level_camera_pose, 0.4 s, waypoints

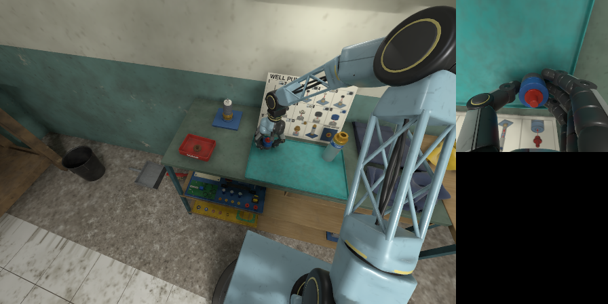R 205 764 618, 0 100 0, -97 0 23, 45, tips 0 -33 176, 30 26 177, 0 36 179, -30 26 177. Camera 792, 0 81 59, 100 0 0
R551691405500600500403500523045t500500500i500500500m500500500r500500500

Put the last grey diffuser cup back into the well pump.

R550683405500600500403500523030t500505499i500502500m500490498
